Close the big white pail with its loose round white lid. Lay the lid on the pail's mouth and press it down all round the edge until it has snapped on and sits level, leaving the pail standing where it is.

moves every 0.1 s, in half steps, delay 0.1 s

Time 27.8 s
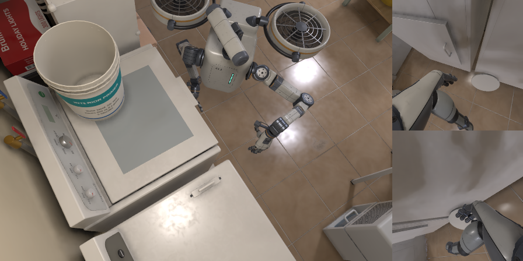C568 R545927444547507412430564468062t515508624i521585625m504585625r488586622l473585610e518853519 L611844374484586548518455588096t515512623i521394624m504394625r487393622l472396602e672814415

R500518500e502520501 L500518500e501518498
R500526500e500528500 L500526500e499528497
R500534500e500536500 L500534500e500536500
R500544500e501544498 L500544500e500540500
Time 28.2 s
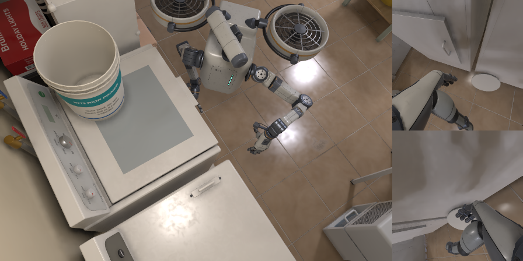C568 R545933444547507412430564468062t515508624i521585625m504585625r488586622l473585610e518859519 L611850374484586548518455587096t515512623i521394624m504394625r487393622l472396602e672820415

R500552500e502550494 L500550500e501544503
R502550501e502548492 L500550500e501544503
R500544500e501544496 L500546500e500540500
R500540500e501542498 L500542500e500538500
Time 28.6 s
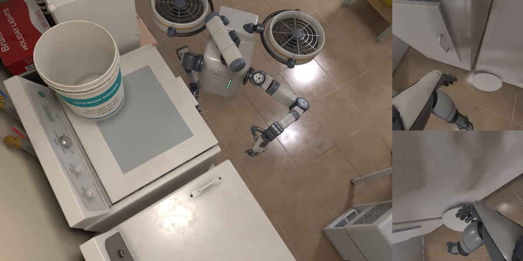C568 R545942444547507412430564468062t515508624i521585625m504585625r488586622l473585610e518867518 L611859374484586548518455587096t515512623i521394624m504394625r487393622l472396602e672827415

R500538500e500540500 L500538500e500538500
R500540500e500540500 L500538500e500538500
R498542499e501542498 L500540500e500540500
R498540499e500540500 L500540500e500540500
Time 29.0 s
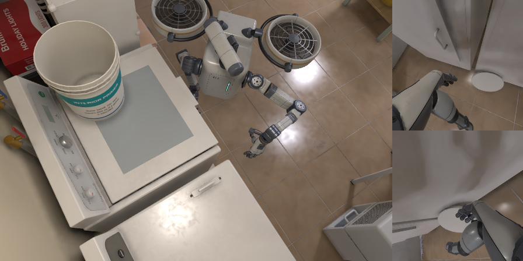C568 R545952444547507412430564468062t515508624i521585625m504585625r488586622l473585610e518878518 L611869374484586548518455588096t515512623i521394624m504394625r487393622l472396602e672838415

R500538500e499538502 L500538500e499540497
R502540501e500540500 L500540500e500540500
R500540500e500540500 L500540500e500540500
R500538500e501540503 L500540500e500540500
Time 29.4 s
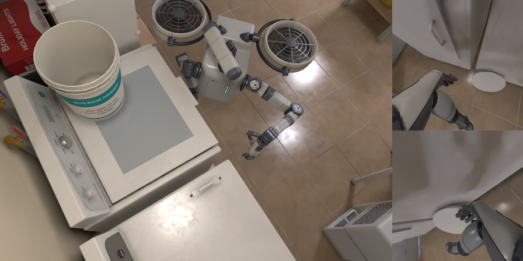C568 R545961444547507412430564468062t515508624i521585625m504585625r488586622l473585610e518886518 L611878374484586548518455588096t515512623i521394624m504394625r487393622l472396602e672847415

R500540500e501542503 L500540500e500542500
R500542500e500542500 L502542501e500542500
R500544500e501544498 L500542500e500542500
R500542500e501542498 L500542500e498542499
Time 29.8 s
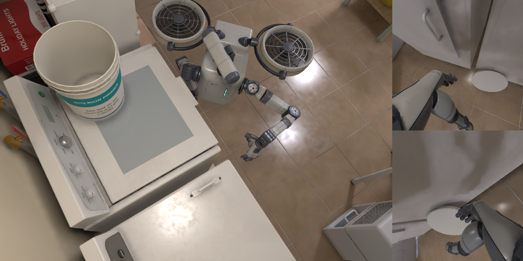C568 R545969444547507412430564468062t515508624i521585625m504585625r488586622l473585610e518893519 L611886374484586548518455587096t515512623i521394624m504394625r487393622l472396602e672854415

R500540500e500540500 L500540500e498540499
R500540500e500540500 L500540500e500538500
R500540500e500540500 L500540500e500540500
R500538500e500540500 L500538500e498540499
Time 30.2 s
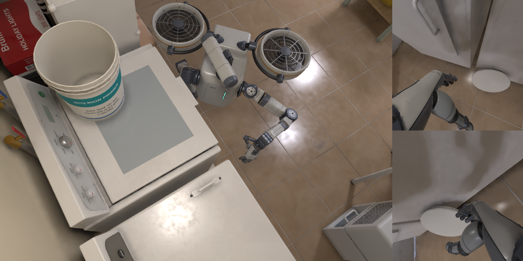C568 R545979444547507412430564468062t515508624i521585625m504585625r488586622l473585610e518904518 L611896374484586548518455588096t515512623i521394624m504394625r487393622l472396602e672865415

R500536500e499538502 L500538500e499540497
R500538500e499540502 L500538500e499540497
R500536500e499538504 L500536500e499540497
R500528500e498532508 L500528500e497536495
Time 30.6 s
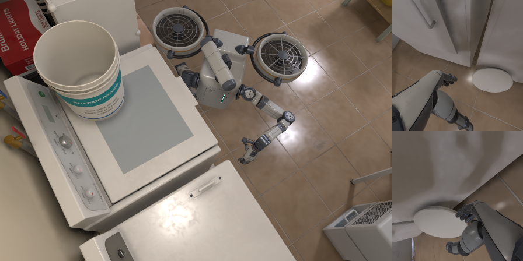C568 R545986444547507412430564468062t515508624i521585625m504585625r488586622l473585610e518911519 L611903374484586548518455587096t515512623i521394624m504394625r487393622l472396602e672872415

R500518500e498520506 L500518500e499524497
R499508502 L500508500
hold
R500502500
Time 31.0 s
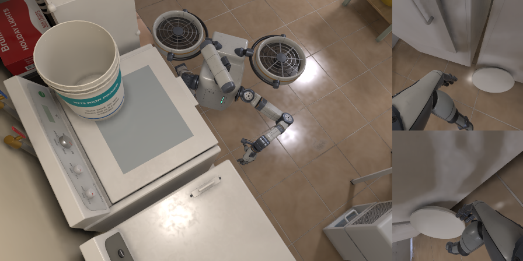C568 R545989444547507412430564468062t515508624i521585625m504585625r488586622l473585610e518915520 L611906374484586548518455588096t515512623i521394624m504394625r487393622l472396602e672877415

hold
hold
R488524479496496505500t500504500i500497500m500497500r500497500l499502499
R478548457493492508500t500506500m500499500r500496500l499499499
R472554447493490510500t501521498i500490500m500495500l499499499
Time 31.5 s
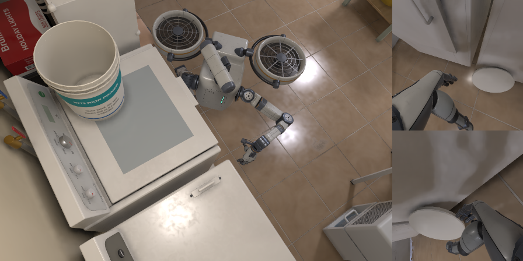C568 R542994439549506413429560464057t515511624i521583625m504584625r488583622l473583611e517920514 L611906374484586548518455588096t515512623i521394624m504394625r487393622l472396602e672877415

R471554451495490511500t500508500i500496500m500498500l499500498
R473554452495490511500t499496500i500501500l499502499
R473550452495490511500
R479532454496494507500l500502499
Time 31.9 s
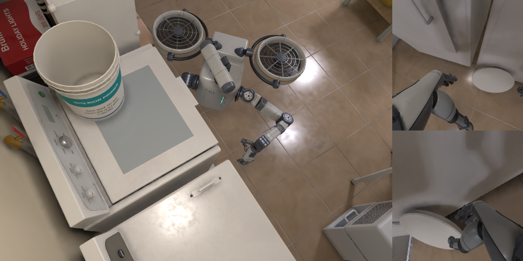C568 R537999429556506417428553455051t515515624i521580626m504581625r488582622l472583610e516930498 L611906374484586548518455588096t515512623i521394624m504394625r487393622l472396602e672877415

R483516459499498504500t500497500
R493506477l500500499
R498504493
hold
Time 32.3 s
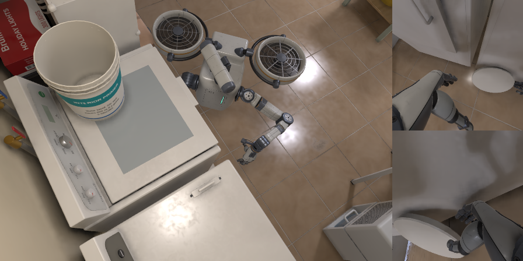C568 R535999423556506418427551454054t515512624i521581626m504582625r488582622l473584609e516932492 L611906374484586548518455588096t515512623i521394624m504394625r487393622l472396602e672877415

R500500500
R503500497
R514500481
R529498461
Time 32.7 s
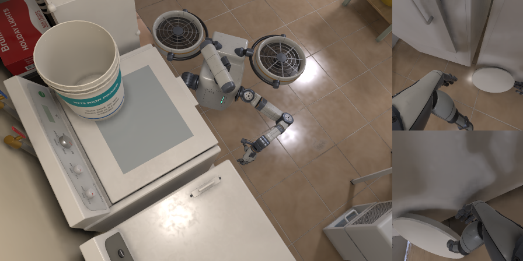C568 R537999421556506418427551454054t515512624i521581626m504582625r488582622l473584609e517932491 L611906374484586548518455588096t515512623i521394624m504394625r487393622l472396602e672877415

R534498452e507510471
R536498452
R533500456
R532500458
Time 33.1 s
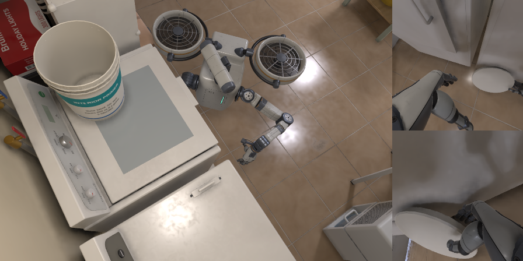C568 R544999411556506418427551454054t515512624i521581626m504582625r488582622l473584609e520934486 L611906374484586548518455588096t515512623i521394624m504394625r487393622l472396602e672877415

R526498464
R521500473
R515500478
R515498479
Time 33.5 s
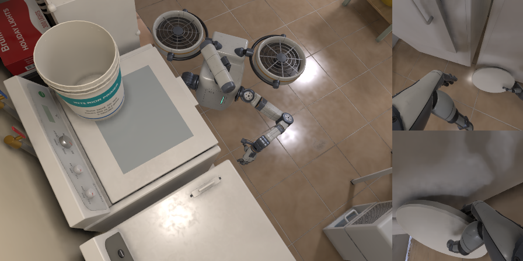C568 R549999404556506418427551454054t515512624i521581626m504582625r488582622l473584609e524935481 L611906374484586548518455588096t515512623i521394624m504394625r487393622l472396602e672877415

R508500488
hold
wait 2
Rt500505500i500495500m500495500r500495500l500494500
hold
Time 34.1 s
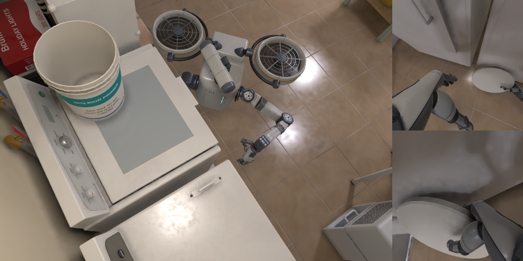C568 R550999403556506418427551454054t515512624i521581626m504582625r488582622l473584609e525935480 L611906374484586548518455588096t515512623i521394624m504394625r487393622l472396602e672877415

Rt500505500i500495500m500495500r500495500l500494500
Rt500504500i500495500m500496500r500495500l500494500
Rt500504500i500494500m500496500r500495500l500494500
Rt500504500i500494500m500496500r500495500l500494500
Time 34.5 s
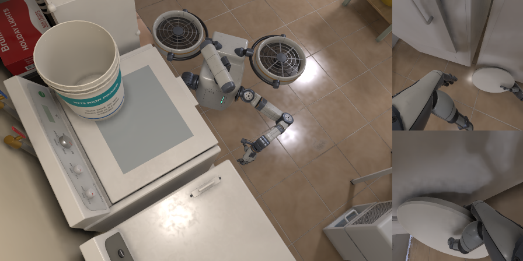C568 R550999403556506418427551454042t515518624i521575626m504576625r488576622l472576609e525935480 L611906374484586548518455588096t515512623i521394624m504394625r487393622l472396602e672877415

Rt500504500i500494500m500496500r500494500l500495500
Rt500504500i500494500m500496500r500494500l500495500
Rt500504500i500494500m500496500r500494500l500495500
Rt500505500i500494500m500496500r500494500l500495500
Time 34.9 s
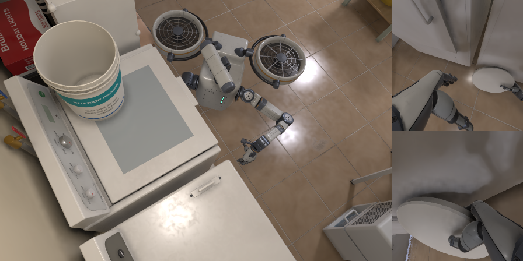C568 R550999403556507418427551454031t515523624i521567626m504570625r488568622l472568609e525935480 L611906374484586548518455588096t515512623i521394624m504394625r487393622l472396602e672877415

Rt500505500i500494500m499496500r500494500l500495500
Rt500505500i500494500m499496500r500494500l500495500
Rt500500499i500498500m500496501r500494500l500495500
Rt500500499m500496500r500499499l500495500
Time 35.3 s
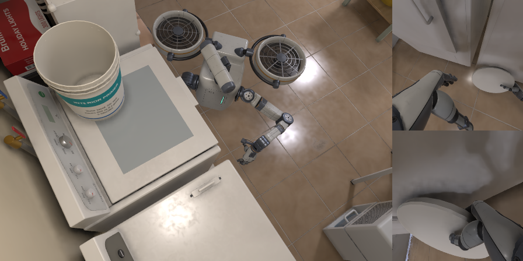C568 R550999403556507418427551454021t515527625i521561626m504565625r488561622l472562609e525935480 L611906374484586548518455588096t515512623i521394624m504394625r487393622l472396602e672877415

Rm500495500l500495500
Rt500502500m500494500l500498500
Rt500502500m500495500l501501500
Rt500502500m500494500
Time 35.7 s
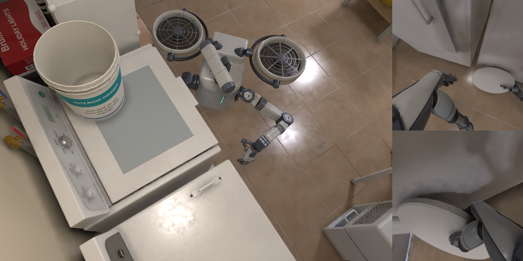C568 R550999403556507418427551454020t515524624i521560626m504559626r488560621l472558609e525935480 L611906374484586548518455588096t515512623i521394624m504394625r487393622l472396602e672877415

Rt501511498i500494498m500498499l501499500
Rt503529491i500485494m501493496r500498499
Rt505543481i499478490m501489493r500496499l500498499
Rt506545478i499477489m501487493r500496499l500497499
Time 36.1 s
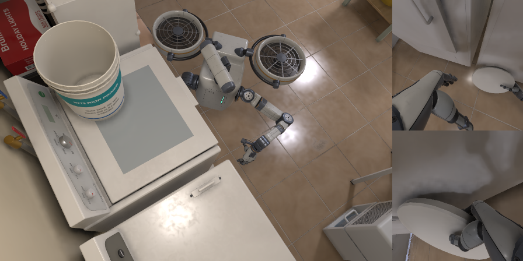C568 R550999403556507418427551454017t515526624i521558625m504558626r488560621l473558610e525935480 L611906374484586548518455588096t515512623i521394624m504394625r487393622l472396602e672877415

Rt506545478i497476489m501485493
Ri498475489r501496499
R500500500500500500500l501497499
Rl501497499
hold
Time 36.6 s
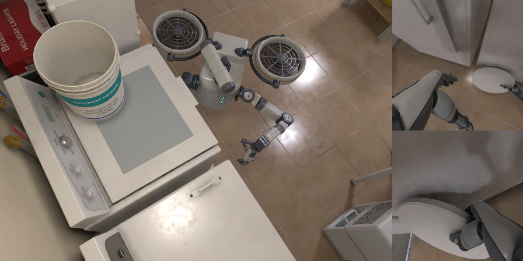C568 R550999403556506418427551454015t515527624i521557626m506558626r488558621l473558609e525935480 L611906374484586548518455588096t515512623i521394624m504394625r487393622l472396602e672877415

R504496501
R511488505
R519478512
R528468517
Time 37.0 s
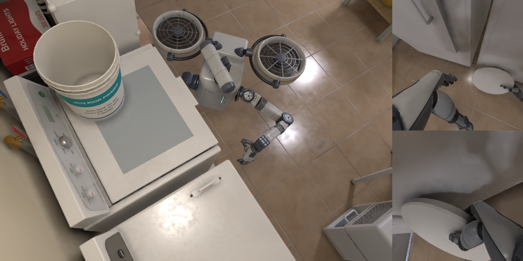C568 R552999404556507418427551454015t517527625i521558626m506557625r488557621l474556608e525934484 L611906374484586548518455587096t515512623i521394624m504394625r487393622l472396602e672877415

R532462518
R533460521498498499500
R535458521
R538458520t503545477i499474487m499486493r500497499l500500501
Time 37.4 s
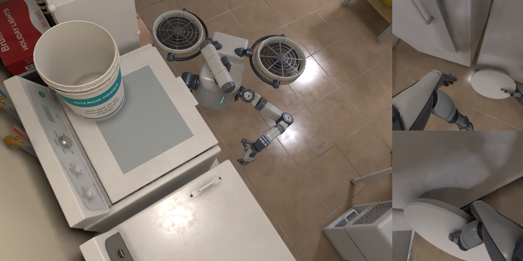C568 R557998407556507418427551454015t517527625i521558626m506557625r488557621l474556608e525932492 L611906374484586548518455587096t515512623i521394624m504394625r487393622l472396602e672877415

R529466515499500497500
R512484508
Rl499498499
hold
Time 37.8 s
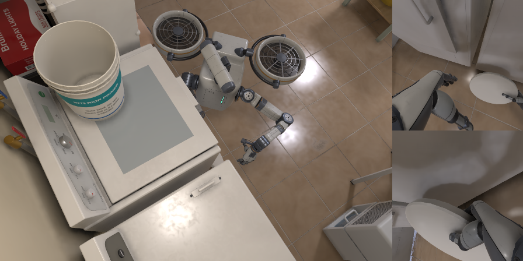C568 R563992411557507418427551454015t516528624i519558626m503557625r488557620l474556609e528930499 L611906374484586548518455587096t515512623i521394624m504394625r487393622l472396602e672877415

hold
R500498500498500499500 L500498500
R500494500 L500494500
R498486499e500488500 L500488500e500486500
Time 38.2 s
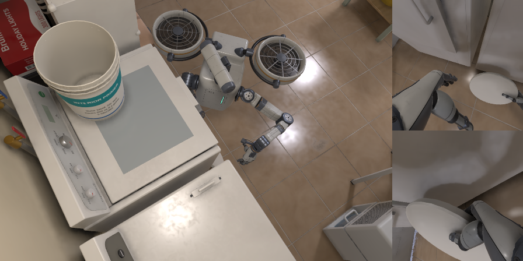C568 R563991411557507418427551454015t516527624i519558626m503557625r488556620l472555608e528930499 L611906374484586548518455587096t515512623i521394624m504394625r487393622l472396602e672877414

R498480499e501478498 L500480500e500478500
R500474500e501472496 L500474500e500472500
R503468499t503545477l501499500e501468498 L500470500e500468500
R503462499e500462500 L500464500e500462500
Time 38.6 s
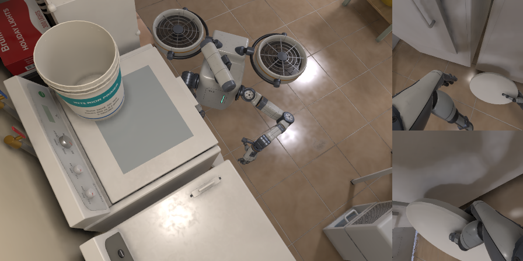C568 R563986411557507418427551454015t516528624i519558626m503557625r488556620l472555608e528924499 L611901374484586548518455587096t515512623i521394624m504394625r487393622l472396602e672871414

R500456500e499460502 L500458500e499460497
R500450500e498456508 L500450500e497458497
R500450500e498456508 L500450500e497458497
R500454500e497458503 L500456500e499460497
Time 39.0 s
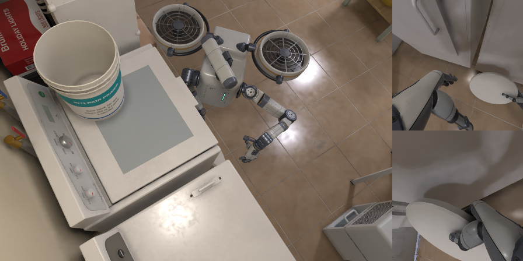C568 R563977411557507418427551454015t516527624i519558626m503557625r488556620l473555609e528915500 L611891374484586548518455588096t515512623i521394624m504394625r487393622l472396602e671862414

R498460499t502545477r500498500e498460499 L500460500e500460500
R500460500e499460497 L500462500e500460500
R500460500e499460497 L500462500e500460500
R500460500e498460499 L500460500e500458500
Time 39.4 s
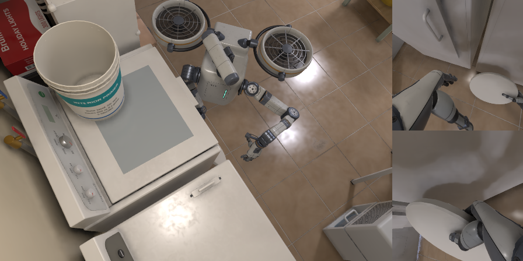C568 R563967411557507418427551454015t515527624i519558626m503557625r488556621l473555609e528906500 L611882374484586548518455587096t515512623i521394624m504394625r487393622l472396602e671853414

R498460499e499462497 L500460500e500460500
R500460500e498460499 L500460500e498460499
R500460500e499460497 L499462502e500460500
R500458500e498458499 L500458500e500458500
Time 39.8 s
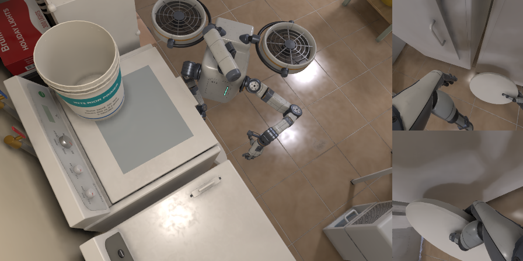C568 R563959411557507418427551454015t515527624i519558626m503557625r488556621l473555609e528897500 L611874374484586548518455587096t515512623i521394624m504394625r487393622l472396602e671844414

R500454500e499458502 L500456500e499458497
R500456500e499458502 L500458500e499458497
R500460500t501545477i500473486r500497499e499460497 L500460500e500458500
R500462500e499460496 L500460500e500458500
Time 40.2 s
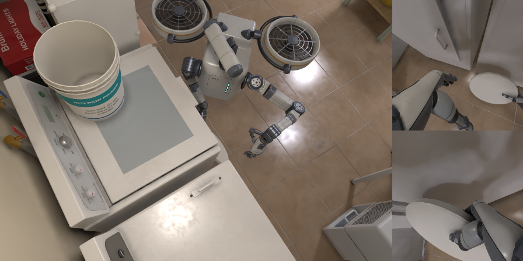C568 R563949411557507418427551454015t515527624i519558626m503557625r488556621l473555609e528888500 L611864374484586548518455587096t515512623i521394624m504394625r487393622l472396602e671835414

R500458500e498458499 L500458500e498458499
R501456498e498460499 L500458500e498458499
R500458500i499474487m502487494e498460499 L500460500e500458500
R500460500e498460499 L500462500e500460500
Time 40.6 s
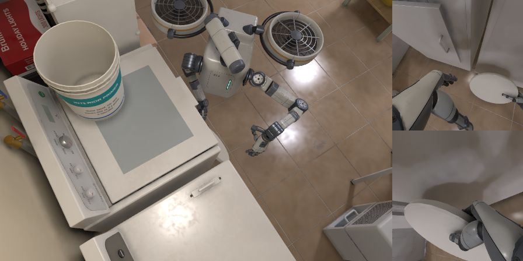C568 R563941411556507418427551454015t515527624i521558626m503557625r487557621l473555609e528881500 L611856374484586548518455588096t515512623i521394624m504394625r487393622l472396602e671828414

R500460500e498460499 L500460500e500460500
R500460500e498462499 L500462500e498462499
R500460500e498460499 L500462500e500462500
R500458500e500458500 L500458500e499460497
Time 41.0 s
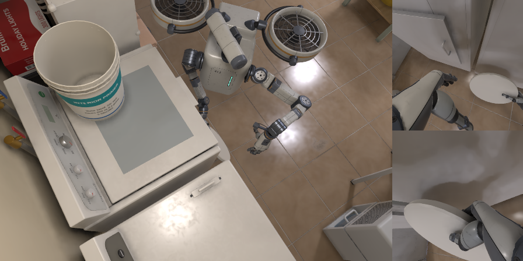C568 R563932411557507418427551454015t515527624i520558626m504557625r487557621l473555609e528870500 L611847374484586548518455587096t515512623i521394624m504394625r487393622l472396602e671817414

R500460500e501460498 L500458500e500458500
R500456500e498458499 L500458500e500458500
R500456500e498458499 L499458502e500458500
R500456500e500458500 L499458502e500458500
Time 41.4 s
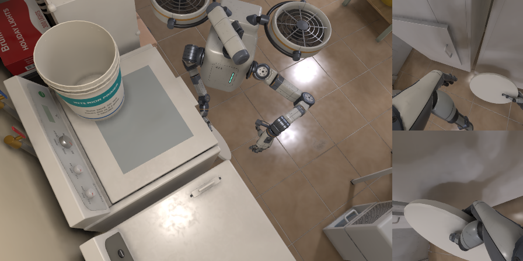C568 R563923411557507418427551454015t515527624i520558626m504557625r487557621l473555609e528861500 L611838374484586548518455588096t515512623i521394624m504394625r487393622l472396602e671808414

R500458500e500458500 L500458500e500456500
R500458500e498460499 L500458500e500458500
R500460500e498460499 L500460500e500460500
R500460500e499462497 L500462500e500460500
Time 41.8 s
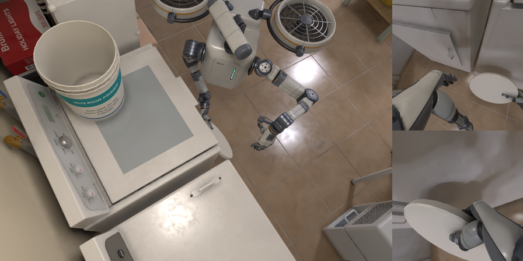C568 R563914411557507418427551454015t515527624i520558626m504557625r487557621l473555609e528852500 L611828374484586548518455588096t515512623i521394624m504394625r487393622l472396602e671799414

R500460500e499460497 L500462500e500460500
R500458500e498458499 L500458500e498458499
R500456500e498458499 L500456500e499458497
R500456500e498458499 L500458500e499458497
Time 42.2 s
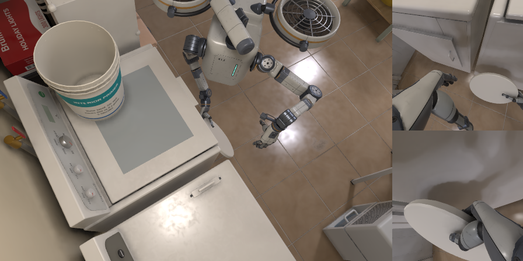C568 R563905411557507418427551454015t515527624i520558626m504557625r487557621l473555609e528843500 L611819374484586548518455587096t515512623i521394624m504394625r487393622l472396602e671790414

R500458500e498458499 L500460500e500458500
R500460500e499460497 L500460500e500458500
R500466500e500462494 L500466500e501460503
R501472498e499466489 L500474500e501462503
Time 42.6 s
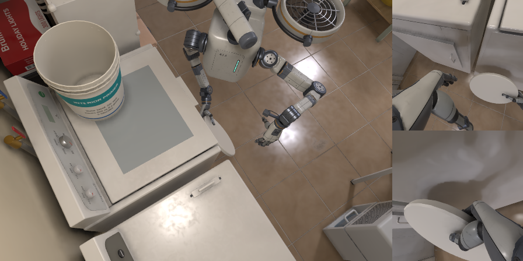C568 R563896411557507418427551454015t515527624i520558626m504557625r487557621l473555609e528834500 L611811374484586548518455588096t515512623i521394624m504394625r487393622l472396602e672781414

R501478498m500488494r501496498l502498499e500474492 L500480500e501472503
R500484500e499484497 L502486501e500484500
L502492501e500494500
Rr500497499l501500500 Le500498500
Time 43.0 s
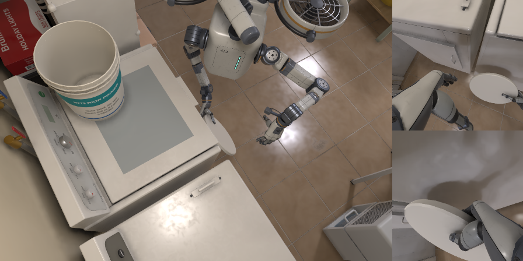C568 R563892411557507418427551454015t515527624i520558626m503557625r488557621l474555609e528830499 L611807374484586548518455587096t515512623i521394624m504394625r487393622l472396602e672777415

hold
hold
hold
R500496500 L500498500
